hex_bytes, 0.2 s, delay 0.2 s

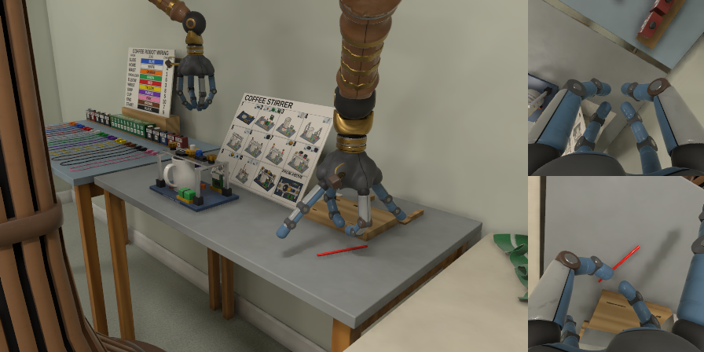R 176 396 841, 0 100 0, -35 0 94, 20, tips 0 -19 163, 146 0 158, 0 20 162, -143 0 160. L -245 245 1581, -1 100 0, -46 -1 89, 32, tips 0 26 179, 25 0 179, 0 -26 179, -25 0 178. Base. Camera 452, 0 31 95, 100 -1 0

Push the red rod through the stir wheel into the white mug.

7E58278DA8047F57F1E66800800800800800800800800800800800800800800800800800800D63800800800800800800800800800800800800800800800
